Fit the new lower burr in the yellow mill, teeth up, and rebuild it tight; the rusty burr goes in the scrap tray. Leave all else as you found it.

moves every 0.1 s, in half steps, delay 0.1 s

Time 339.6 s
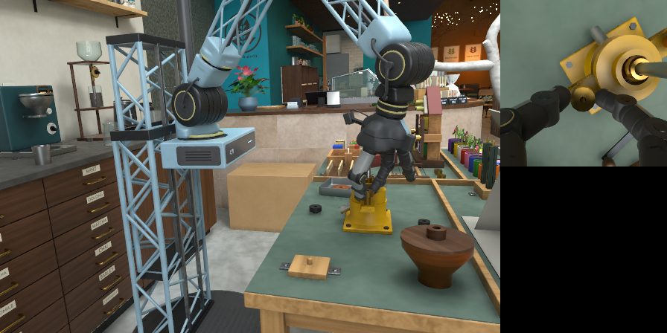C512 R562557450485595527580496560024t500474676i530624657m500522678r470623658e520412497

R496500499500586500500t500520492i500492506m500473488r500492507e486490504
R494498499500604498500i500492506r500493505
R494500499500606498500i500492506r500495504
R494498501500606498500i500492505r500495503
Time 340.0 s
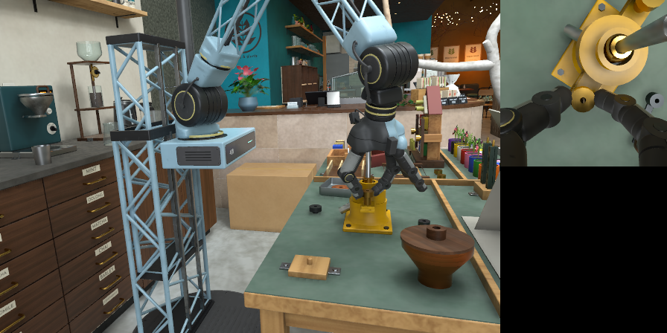C512 R562558450500595531599496511021t500476675i530616664m500520677r470613666e517410497

R494498501500606498500i500492505r500494504e478474531
R494498503500606498500i500492505
R494498503500606500500i500492505m500473488r500494503
R495498505500606500500i500492505r500496502
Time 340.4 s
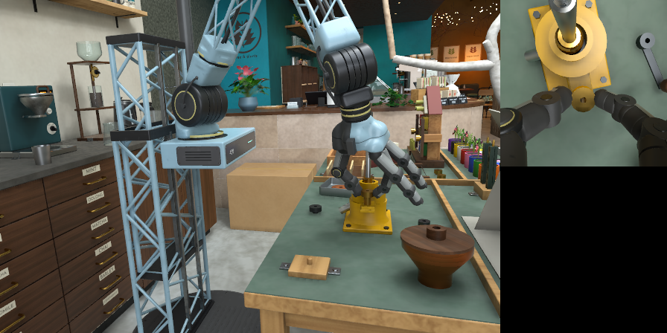C512 R561558450525595519571495430021t500476675i530605671m500521677r470606671e511403505

R497498505500598500500i500492504r500497502
R496498503500562500500r500495502
hold
R500500502498504500500t500517494i500497501m500472487r500498501
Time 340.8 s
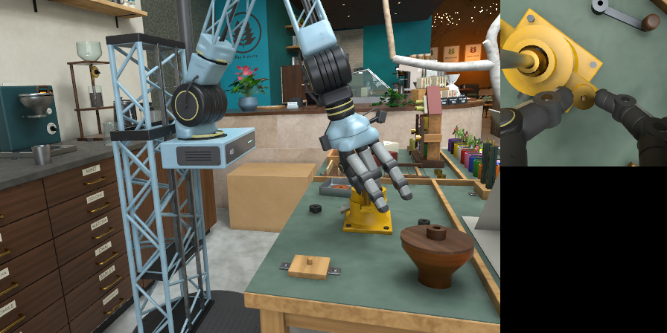C512 R560557450531595503522496402020t500477675i530597675m500521678r470600674e509400512

Rr500496502
R502500500
Rt500512496m500478491r500498501
R502498500500498500500t500504499i500501500m500492498r500502499
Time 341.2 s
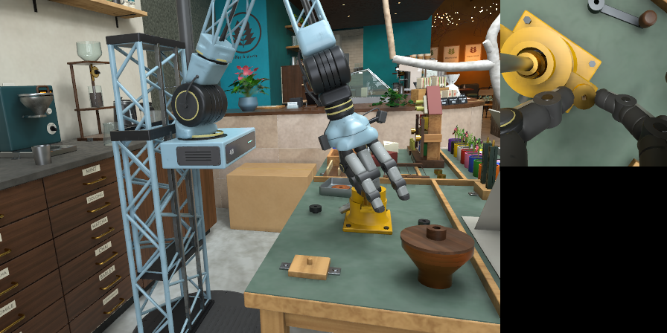C512 R560557450531595502521495402020t500477675i530594676m500521678r470596676e509400512

R502498500500492498500t500499500m500501500r500503498
R502500500500478498500
R502502498500460500500t500499500
R503502495500434502500t500499500m500500499r500501500
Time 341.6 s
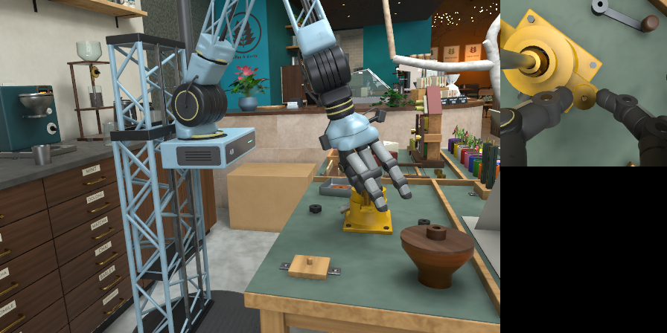C512 R561557450531595505529495404024t500476675i530596676m500523678r470598675e509400511

R501502496500412500500t500497500m500502500e519524459
R501502496500402500500t500496500m500503500
R504500497500400500500
R506500497500400502500t500498500i500511494r500509495
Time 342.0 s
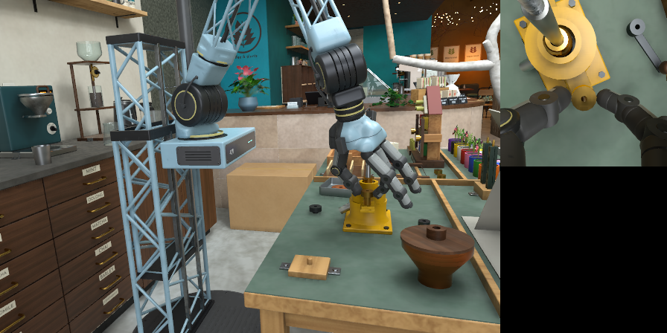C512 R561557450523595521577495437028t500473675i530595676m500525678r470600674e512404504

R506500497502400502500i500517491r500516490
R506502499502400502500t500499501i500522486m500501500r500519487
R504502501500402500500i500516489r500514490
R504500501500402500500i500512491r500510492e526518498
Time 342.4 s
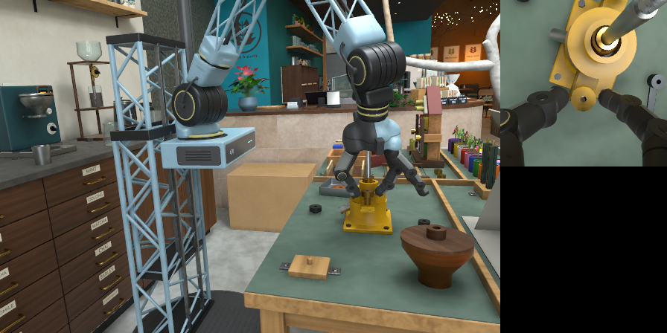C512 R562558449500595531599495515032t500471675i530614666m500527678r470616664e517411496

R504500501500408500500i500507494r500506495
R505500503500442502500i500504496
R500498502498480502500i500503497r500502498
hold
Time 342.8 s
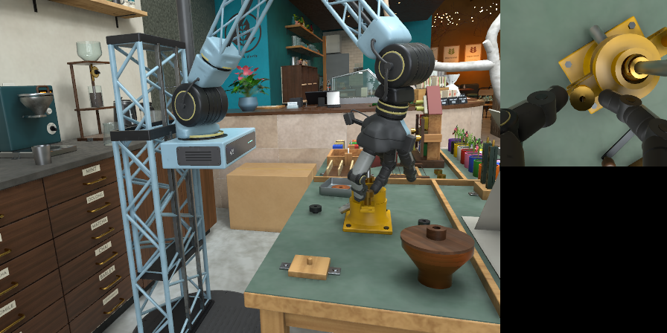C512 R562557449484595527578495563033t500471676i530621661m500527678r470623658e520412496

Rm500501500
Rt500502500i500504497m500499500r500501499
Rt500505500m500495500
R500502500500502500500t500505500
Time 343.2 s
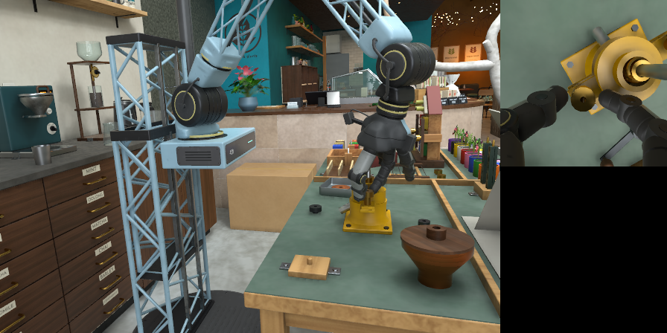C512 R562557450483595526577496563032t500471676i530623658m500527678r470624657e520412497

R500502500500504500500t500505500m500495500
R500500500500504500500t500501500m500495500
R500498500500508500500t500504499m500496499
R500500500500518500500t500511496i500495504m500485494r500495505
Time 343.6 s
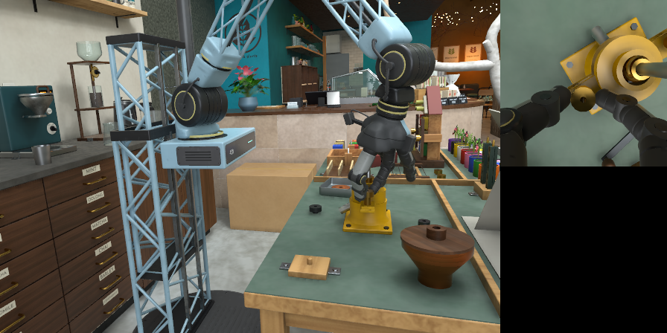C512 R562557450484595527579496561024t500474676i530625657m500522678r470625657e520412497

R498500498500550498500t500518493i500493506m500476489r500493506
R496500499500586498500t500520492i500493506m500473488r500493506
R494498499500604498500t500520492i500492506m500473488r500492506
R494498499502606500500i500492506r500492506
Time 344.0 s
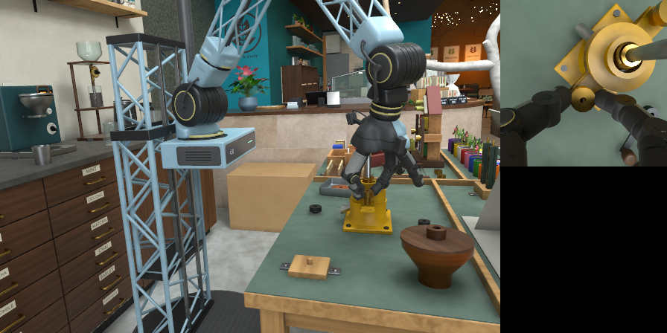C512 R562558449495595530595496530021t500476675i530619662m500520677r470619662e518411497

R494498501502606500500t500519493i500492506r500492506e479476523
R494498501500606498500i500492505r500492505
R494498503498606498500i500492505r500492505
R496498503500606500500i500492505r500493504
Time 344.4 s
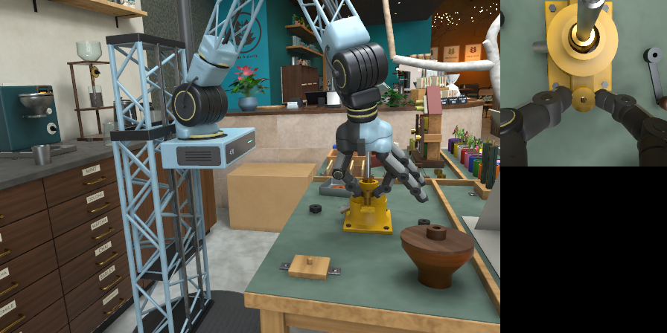C512 R561558450518595526588496454021t500476675i530610669m500521677r470610669e513406501

R497498505500606500500i500492504r500492504
R497496505498598500500
R496496503498562500500i500496502r500494503
Ri500495502m500472487r500494503
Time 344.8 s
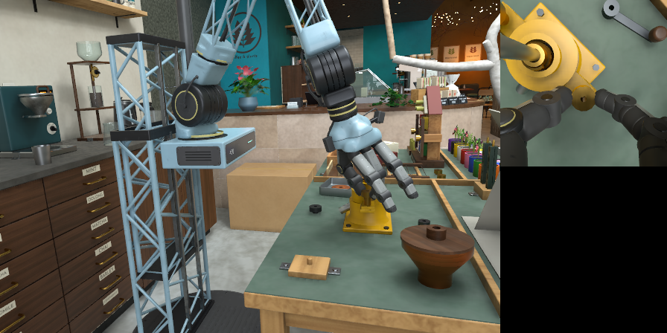C512 R561558450530595506531496405021t500477675i530599674m500521678r470600674e509401510

hold
hold
R504498501t500509497i500501500m500485495r500500499
R504496499500492500500t500499500i500503499m500499500r500502499
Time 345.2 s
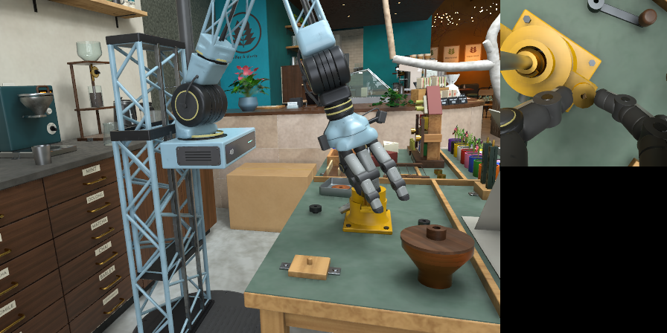C512 R560557450531595502521496402020t500477675i530595676m500521678r470595676e509400512

R504498499500476500500m500501500
R506502499500456500500
R506502497500430500500t500499500m500500499e514518468
R504502497502410500500t500499500m500500499
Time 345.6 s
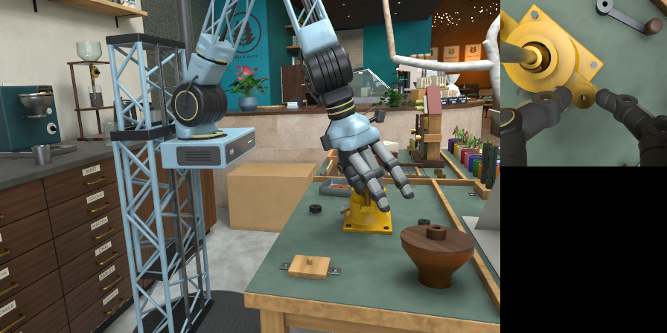C512 R561557450530595507536495407024t500475676i530597675m500523678r470597675e509401510

R503502495502400500500t500496500m500504500
R503500495500400500500t500496500
R504500497500400500500t500496499
R506500499500400502500t500498500i500512493r500513493e529528474
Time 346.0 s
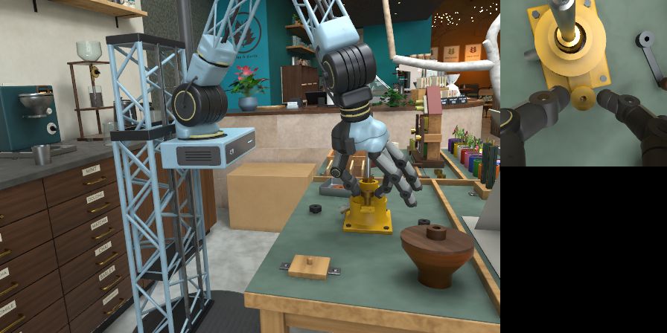C512 R561557449519595525588495452030t500472676i530598675m500526678r470597675e512406501

R506500499500400502500i500517490r500518489
R506500503500400502500i500518488r500521486
R504500501500402500500i500515489r500515489
R504502501500408500500i500511491m500501500r500510492
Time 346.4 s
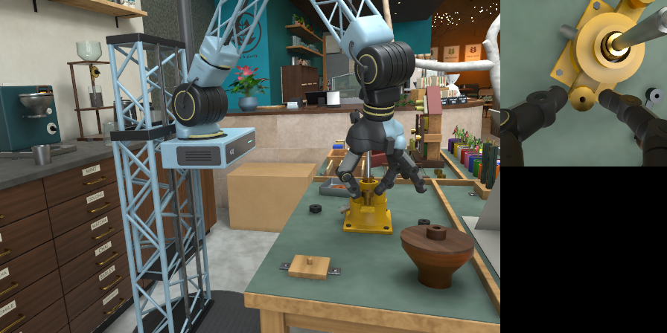C512 R562557449497595531597495524033t500470676i530613666m500527678r470613666e517411497

R502500502500442502500r500506495e517508506
R502498502500480502500i500504497
hold
hold
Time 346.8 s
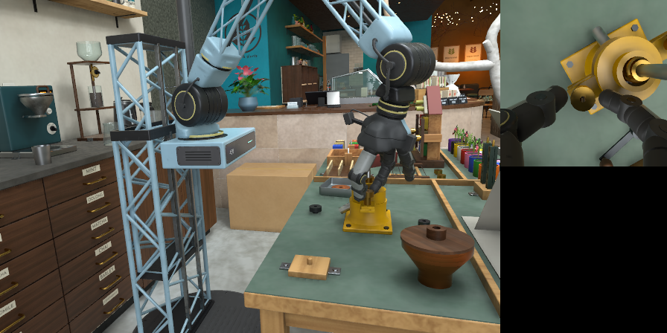C512 R562557450483595527577496564034t500470676i530624658m500527678r470624658e520412497

Rt500501500m500499500
R500500500500502500500t500505500m500496500
R498500500500504500500t500508500
R498500500500506500500t500504500m500496500
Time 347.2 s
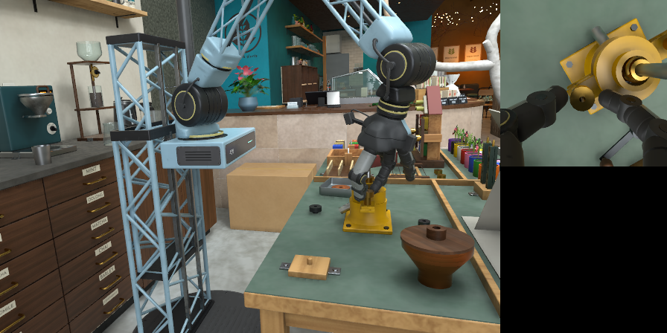C512 R562557449484595527578496563029t500472676i530624657m500525678r470624657e520412497

R500500500500508500500t500499500m500496500
R500500500500516500500m500496500
R498500500500550500500t500501500m500501500
R496500499500586498500t500508498i500499501m500491497r500498502
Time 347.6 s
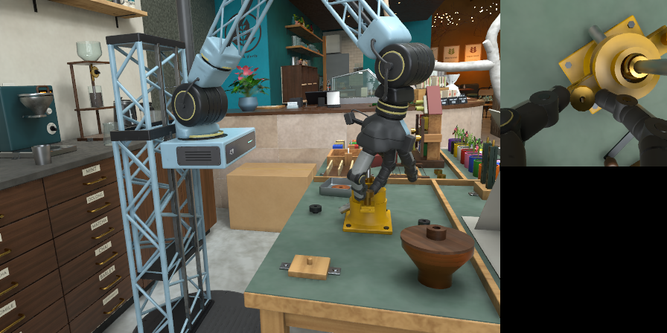C512 R562557450485595528582496557026t500473676i530624657m500522678r470624657e520412496

R494500497500604498500t500516495i500495504m500480492r500493506
R494498499500606500500t500520493i500492507m500472488
R494498501500606500500i500492506r500492506e477476525
R494498501500606498500i500492506m500472488r500492506
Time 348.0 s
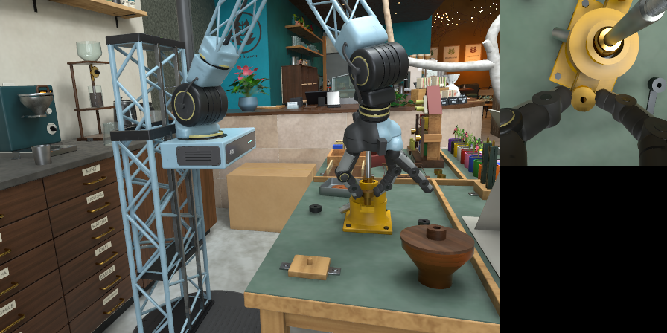C512 R562558449509595530598496481021t500476675i530619662m500521677r470618662e514408499

R494498503500606498500t500518493i500492506r500492506
R494498503500606498500i500492505r500492505
R497498505500606500500i500492505r500492505
R497498505500600500500i500493504r500492505e493476553
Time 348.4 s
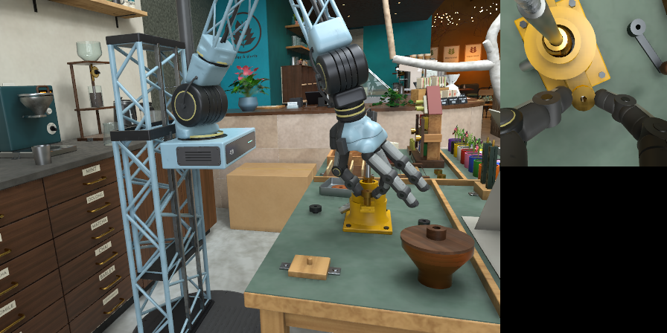C512 R561558449527595517564496423021t500476675i530611668m500521677r470610668e510403505

R501498506498562500500i500492504r500492505
R505498505498522500500
Ri500493503m500472487r500496502
Ri500494503
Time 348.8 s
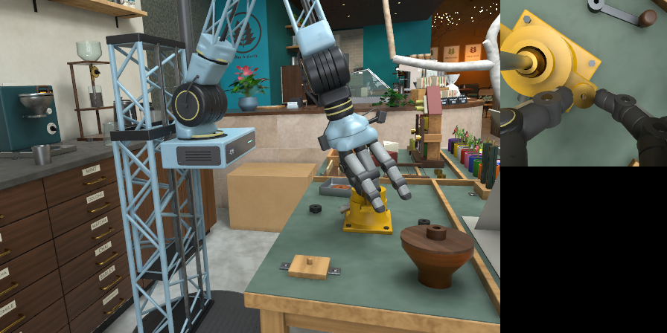C512 R560558450531595502521495402020t500477675i530600674m500521678r470600674e509400512

Rt500513495i500496502m500478491
R504498501500498500500t500504499i500501500m500492498r500501500
R504496499500492500500t500499500i500504498m500500501
R504498499500476500500m500501500
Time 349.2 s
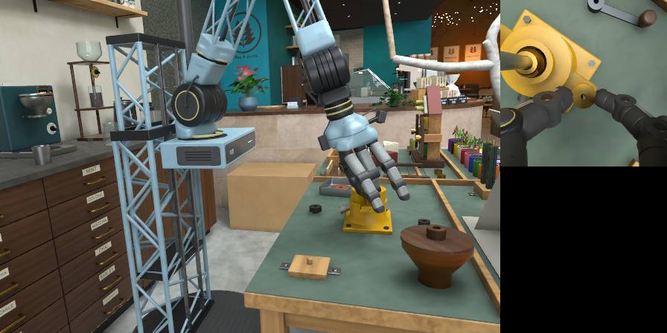C512 R560557450531595502522495403022t500476675i530597675m500522678r470600675e509400512

R504502499500458500500t500499500
R504504497500440500500t500499500m500500499
R502502498502426500500t500497500m500502499
R503502495502420500500t500496500m500503499
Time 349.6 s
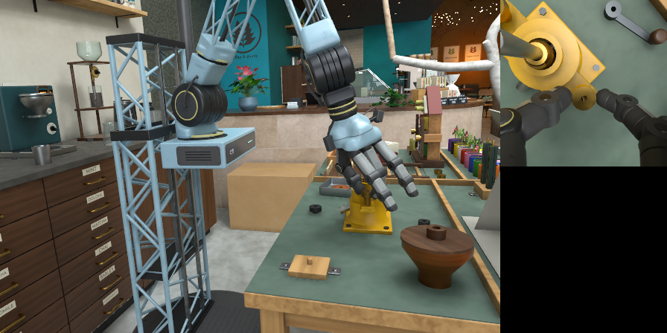C512 R561557450529595512554495416026t500474675i530600674m500524678r470600675e510403506

R501500496500426500500m500503499
R502500498500452500500t500498500i500509495m500503500r500509494
Ri500515491r500512492
Ri500518488r500513491
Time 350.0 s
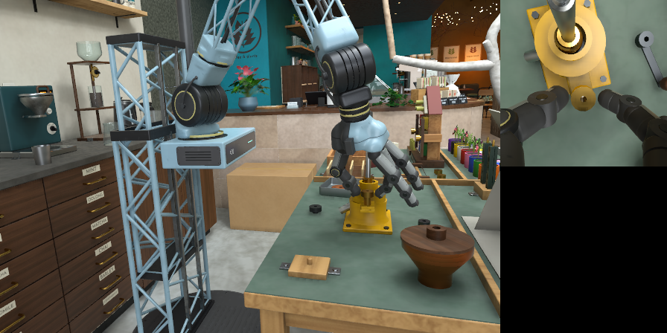C512 R561557449521595523584495446032t500471675i530602673m500527677r470601674e512405502

Rt500499500i500514490r500515489
Rt500501500i500512491m500499500r500514489
Rt500504500m500496500
R498500500500502500500t500508500m500492500
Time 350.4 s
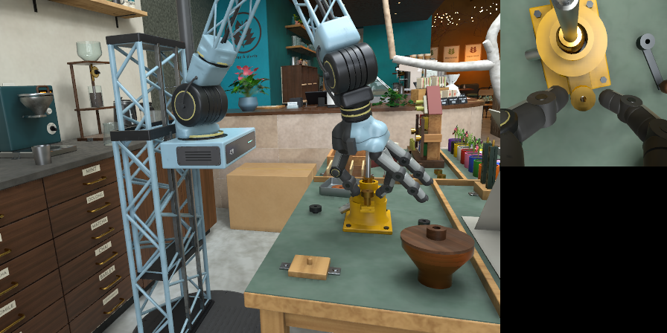C512 R561557449521595524584495446032t500471675i530623659m500527678r470621660e512405501

R500500500500504500500t500504500m500496500
R500500500500504500500t500499500m500496500r500501499
R500500500500506500500t500507498i500498501m500488496r500498502
R500500500500508500500t500516494i500495504m500476490r500494505
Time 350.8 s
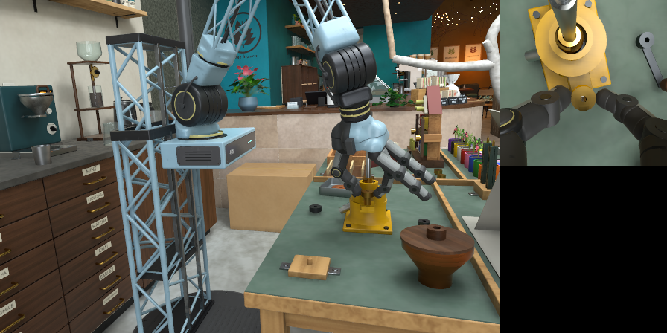C512 R561557449521595523583495444025t500474676i530625657m500523678r470624657e512405502

R498500502500510500500t500524490i500493506m500466483r500493506
R498498502500516500500i500492506m500467484r500492506
R498498502500544500500t500523491i500492506m500466484r500492506
R498498502500576500500t500522491i500492506r500492506
